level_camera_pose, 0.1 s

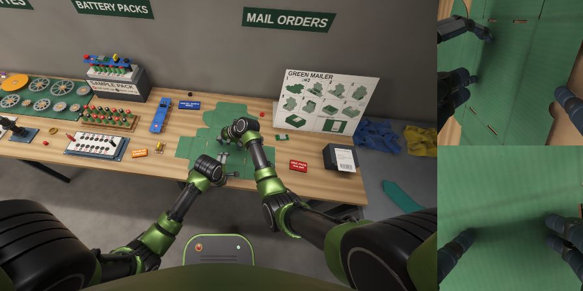R 60 858 499, 6 99 13, 97 -2 -26, 75, tips 0 -47 146, 12 45 147, -12 45 146. L 33 813 363, 29 69 67, 6 68 -73, 90, tips 0 56 145, 12 -50 147, -12 -50 147. Base. Head 0 60. Camera 878, 0 87 50, 100 0 0
R515714375506599513597498474075t500500500i500500500m500500500 L508703341529569567506568427090t500500500i500500500m500500500 B500500500 E500500

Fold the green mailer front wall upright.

R515718374506599513597497474079t500496500i500501500m500499501 L509700343529567568507570429074t500482501
